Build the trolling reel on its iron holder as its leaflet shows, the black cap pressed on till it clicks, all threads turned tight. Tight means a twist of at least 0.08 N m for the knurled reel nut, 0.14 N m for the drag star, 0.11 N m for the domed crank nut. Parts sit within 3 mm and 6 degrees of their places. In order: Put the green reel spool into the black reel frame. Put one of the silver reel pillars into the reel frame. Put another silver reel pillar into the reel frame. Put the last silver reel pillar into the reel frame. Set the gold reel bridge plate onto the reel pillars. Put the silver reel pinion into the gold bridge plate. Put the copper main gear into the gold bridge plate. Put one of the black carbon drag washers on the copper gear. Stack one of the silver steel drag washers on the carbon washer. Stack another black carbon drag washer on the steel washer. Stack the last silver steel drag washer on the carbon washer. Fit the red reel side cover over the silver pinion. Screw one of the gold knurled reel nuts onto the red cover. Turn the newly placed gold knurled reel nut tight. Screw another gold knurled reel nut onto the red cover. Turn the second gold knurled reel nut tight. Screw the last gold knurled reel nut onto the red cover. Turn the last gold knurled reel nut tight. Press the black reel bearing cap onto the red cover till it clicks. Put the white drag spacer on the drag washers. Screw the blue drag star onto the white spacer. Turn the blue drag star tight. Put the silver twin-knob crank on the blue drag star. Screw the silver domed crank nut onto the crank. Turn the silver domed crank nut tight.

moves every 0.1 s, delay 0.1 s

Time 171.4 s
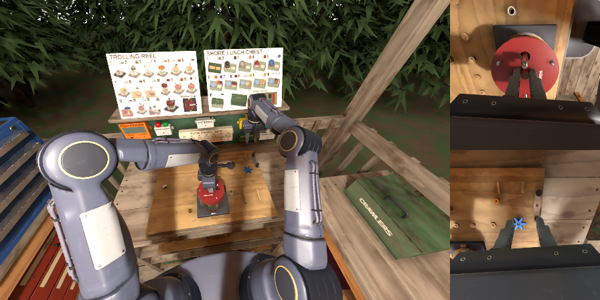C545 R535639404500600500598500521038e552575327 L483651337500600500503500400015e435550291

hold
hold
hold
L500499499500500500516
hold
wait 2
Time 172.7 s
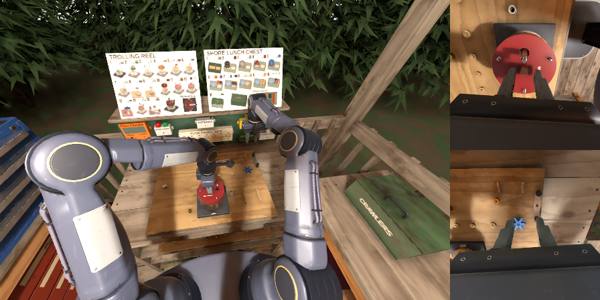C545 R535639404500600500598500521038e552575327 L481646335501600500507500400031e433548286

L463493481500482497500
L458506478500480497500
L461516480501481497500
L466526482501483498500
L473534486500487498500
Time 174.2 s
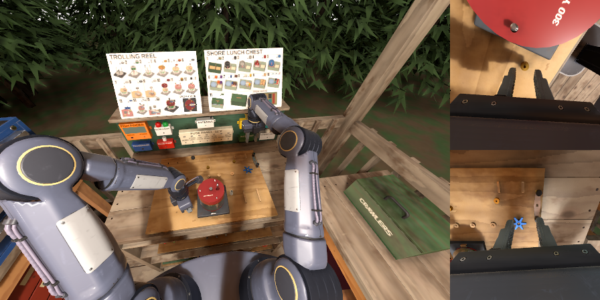C545 R535639404501600500598500521038e552575328 L457671324506600503545500411031e425549286

L500522499
L500517498
L500511499
hold
L500501499
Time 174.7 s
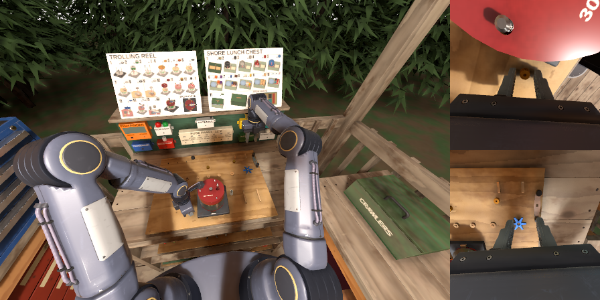C545 R535639404501600500598500521038e552575327 L457679324506600503545500411031e427553292

hold
hold
L500500499500500500469
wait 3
L500499499
hold
L500497499
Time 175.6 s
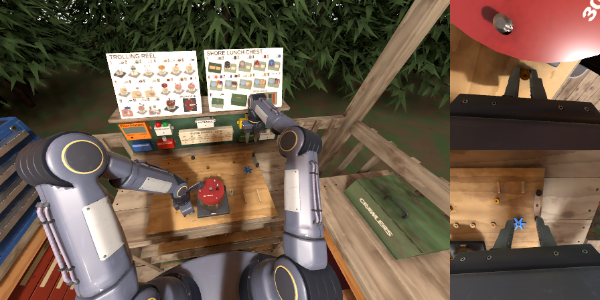C545 R535639404501600500598500521038e552575327 L457679324506600503545500411016e427553292

L500484499
L500469499
L500455500500495500500
L501450501500487500500
L505456503499470500500
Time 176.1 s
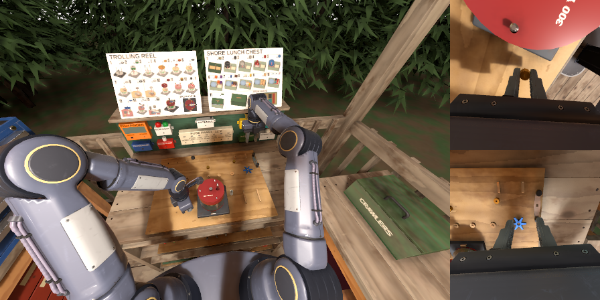C545 R535639404501600500598500521038e552575327 L457665324506600504550500413016e424545279

L507466505499454500500
L508477507500447500500
L507482507500445500500
L507486506500444500500
L507488506500445500500
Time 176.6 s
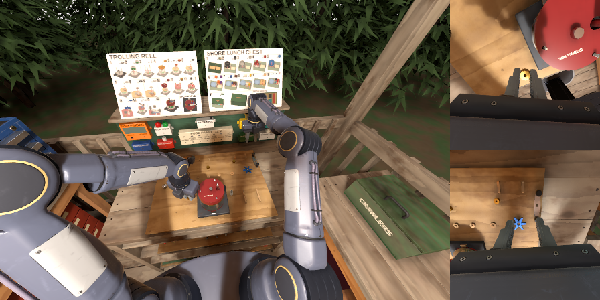C545 R535639404501600500598500521038e552576328 L461650328501600506598500480016e431540272

L508490505500444500500
L507491505500444500500
L507493505500445500500
L507493505500445500500
L508494505501444500500
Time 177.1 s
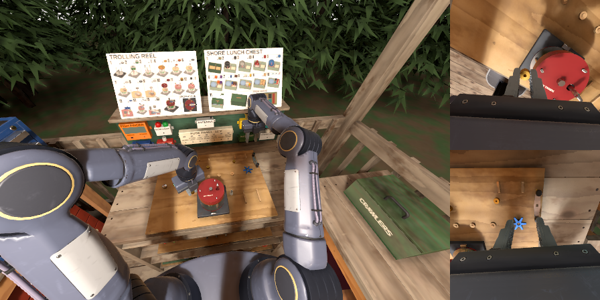C545 R535639404501600500598500521038e552575328 L465646331495600504568500573016e442539272

L508495504501445500500
L508496504500445500500
L507497504500446500500
L507500504500449500500
L507503504500453500500
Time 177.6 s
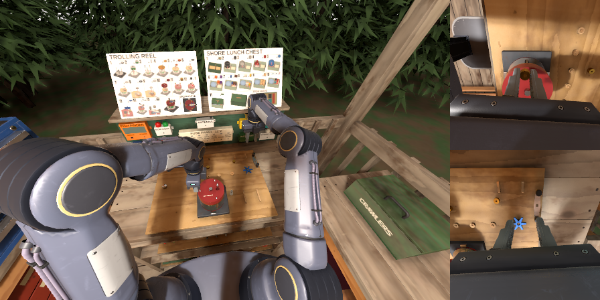C545 R535639404501600500598500521038e552575327 L468644333493600499485500599016e451540273

L505507503500465500500
L503509501500478500500
L501506500501490500500
hold
hold
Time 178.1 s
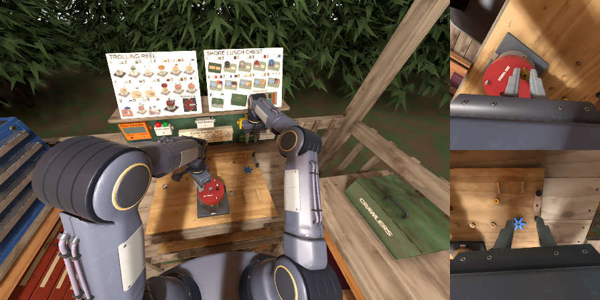C545 R535639404500600500598500521038e552575327 L471647335495600496435500576016e459542275

L499499499500500500500
hold
L500500499
L500501499
L500502499
L499503499
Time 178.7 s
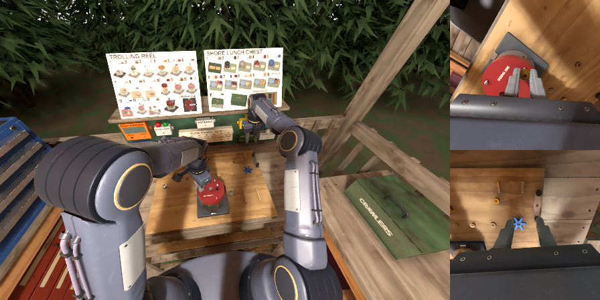C545 R535639404500600500598500521038e552575327 L471647335495600496435500576016e459542276

L499503499
L500503498
L500503498
L500504499
L500504499
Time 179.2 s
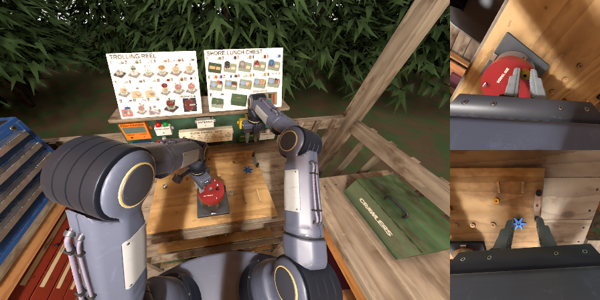C545 R535639404500600500598500521038e552575328 L471650335495600496435500576016e460543277

L500504499
L500502499500500500500
L500499499
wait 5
L500499499500500500510
L500499500500500500509
hold
hold
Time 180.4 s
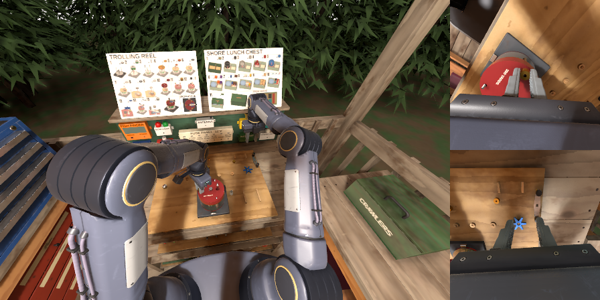C545 R535639404500600500598500521038e552575328 L471650335495600495435500576016e460543278

hold
hold
L499500498
L499500498501500499500
L499500499502500498500
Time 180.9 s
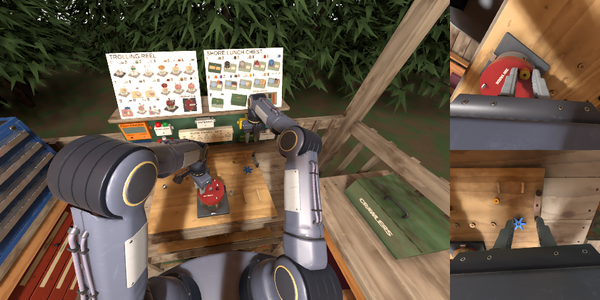C545 R535639404500600500598500521038e552575327 L471650335495600496435500576025e460543277

L499500499502500497500
L500499499502500497500
L500499499503500497500
hold
L499500499501500499500
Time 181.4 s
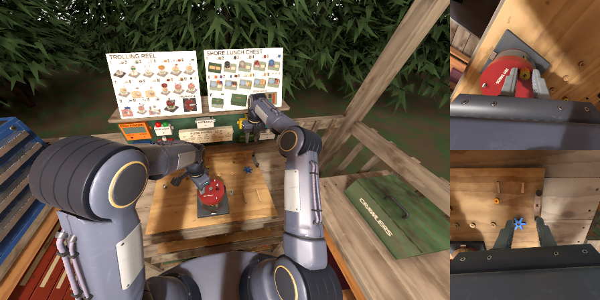C545 R535639404500600500598500521038e552575327 L471651335500600499435500576025e457542276

hold
hold
hold
L499499498500504500475
L499499498500511500500
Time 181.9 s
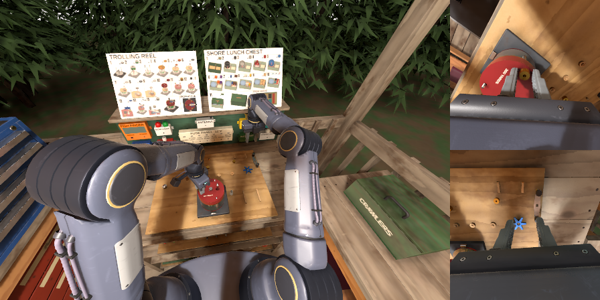C545 R535639404500600500598500521038e552575327 L471651335500600500437500577025e457542276

L499499498500529500500
L500499498500547500500
L500499499500557500500
L500499499500559500500
L500499499500557499500
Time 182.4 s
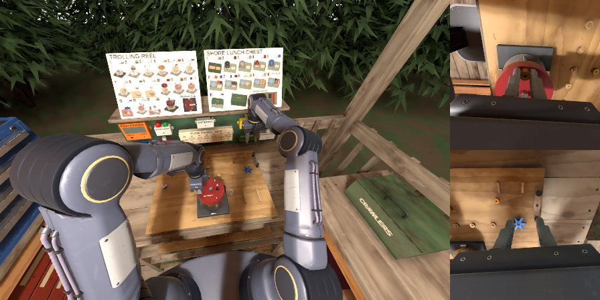C545 R535639404500600500598500521038e552575327 L471651335500600500512500599016e449542278

L500499499500558499500
L500499499500559500500
L500499499500558500500
L500499499500557500500
L500499499500557500500
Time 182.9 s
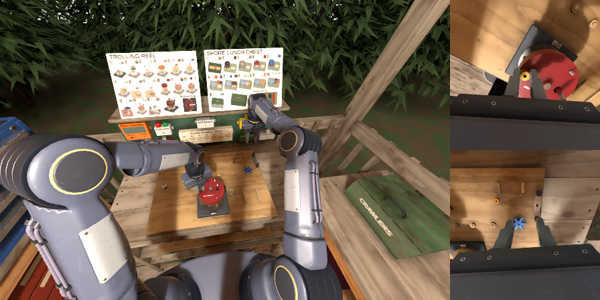C545 R535639404500600500598500521038e552575327 L471651335500600500592500539016e440544281

L499499499500559500500
L499499499500559500500
L499499499500558500500
L499499499500557500500
L499499499500559500500
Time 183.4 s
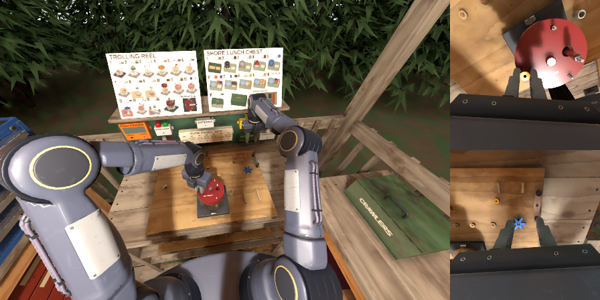C545 R535639404500600500598500521038e552575327 L471651335500600500579500438016e432546284

L499499499500558500500
L499499499500559500500
L499499499500558500500
L499499499500559500500
L499499499500558500500
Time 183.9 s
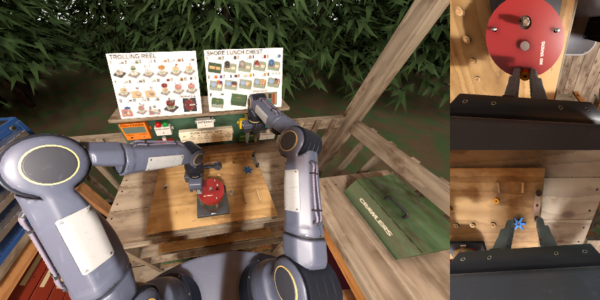C545 R535639404500600500598500521038e552575327 L471651335500600500485500401016e425550287

L499499499500558500500
L499499499500558500500
L499499499500559500500
L499499499501559500500
L499499499501557500500
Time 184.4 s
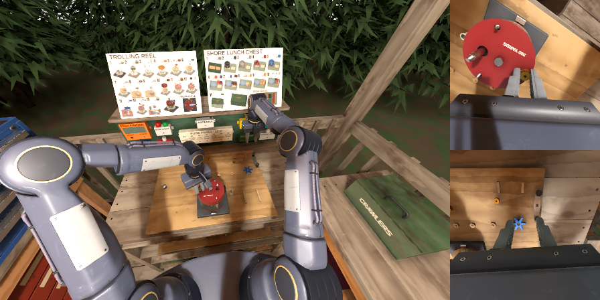C545 R535639404500600500598500521038e552575327 L471651335500600500406500465016e418554290

L499499499500554500500
L499499499500534500500
L500499499500514500500
hold
hold
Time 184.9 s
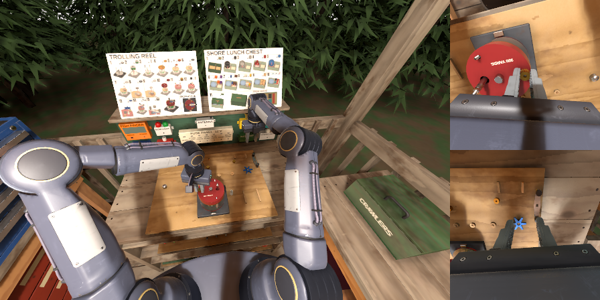C545 R535639404500600500598500521038e552575327 L471651335500600500401500517016e415557292

L499499499500496500510
L499499499500489500509
L499499499500470500500
L500499499500452500500
L501500499500443500500
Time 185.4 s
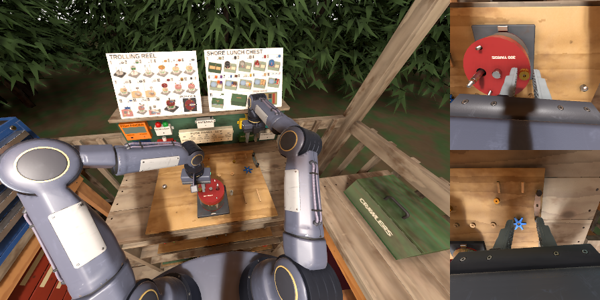C545 R535639404501600500598500521038e552575327 L471651335500600500403500477025e417555291

L501499499500441500500
L500499498500442500500e511493496
L500499499500441500500
L500500499500442501500
L500499499500442501500
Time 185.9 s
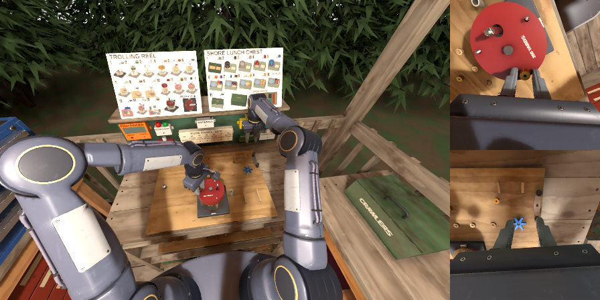C545 R535639404501600500598500521038e552575327 L471651335500600500472500404025e424550288

L500499498500441500500
L499499498500441500500
L500500499500443500500
L500499500500441500500
L500499499500442500500
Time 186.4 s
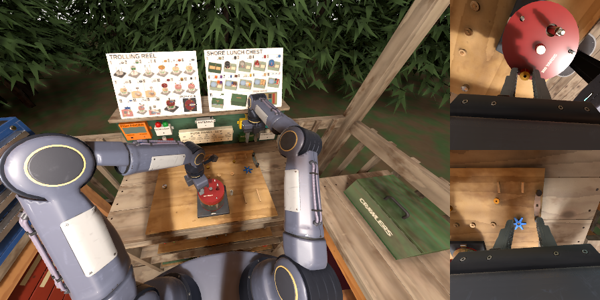C545 R535639404501600500598500521038e552575327 L471651335500600500570500429025e431547285

L500499499500442500500
L500500499500441500500
L499500499500441500500
L499499499500443501500
L500499498500441501500
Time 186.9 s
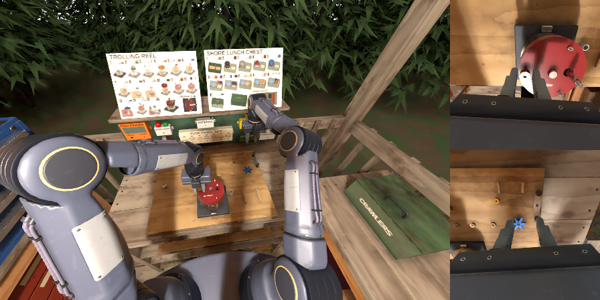C545 R535639404501600500598500521038e552575327 L471651335500600500596500527025e439544282

L500499499500442500500
L500500499501442500500
L500500499501442500500
L500499498500442500500
L499499499500442500500
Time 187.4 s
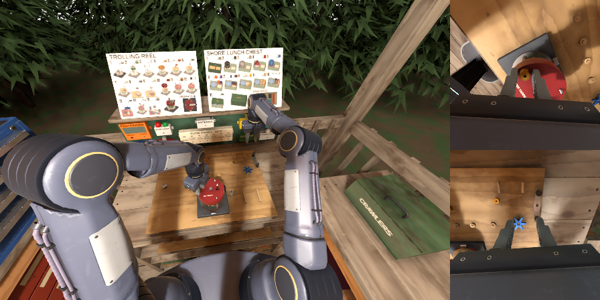C545 R535639404501600500598500521038e552575327 L471651335500600500523500597025e448542278

L499499499500442500500
L500500499500443500500
L500500499500446500500
L500499499500466500500
L499499499501487500500
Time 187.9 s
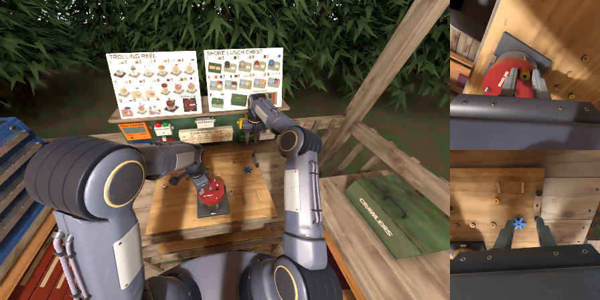C545 R535639404500600500598500521038e552575327 L471651335500600500436501577025e457542276

hold
hold
L500499499500504500475
L500499499500511500500
L500499499500529500500
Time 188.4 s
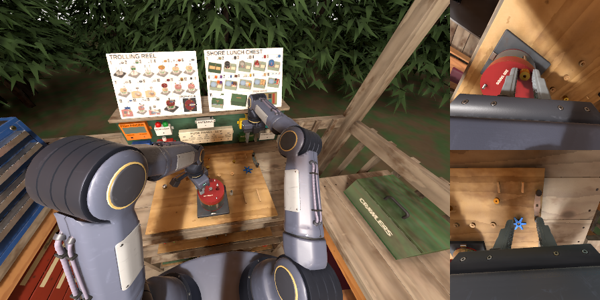C545 R535639404500600500598500521038e552575327 L471651335500600500440500580018e457542276

L499500499500547500500
L499500499500557500500
L499500499500559500500
L499500499500558500500
L499500499500558500500
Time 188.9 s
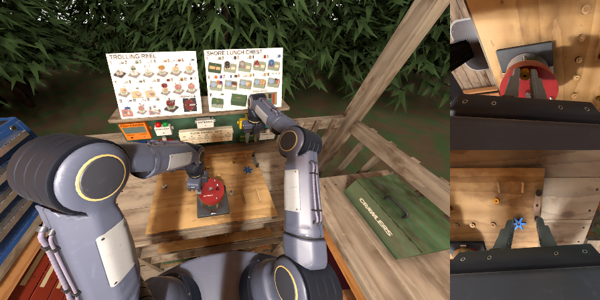C545 R535639404500600500598500521038e552575328 L471651335500600500531500595016e447542279

L499500499500559500500
L499500499500559500500
L499500499500557500500
L499500499500558500500
L499500499500559500500
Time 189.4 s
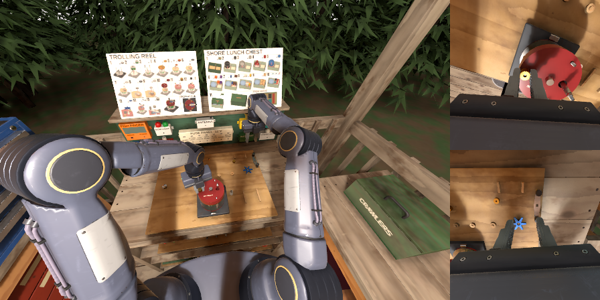C545 R535639404500600500598500521038e552575328 L471651335500600500598500519016e438544282

L499500499500559500500
L499500499500559500500
L500500499500558500500
L500500499500558500500
L500500499500559500500
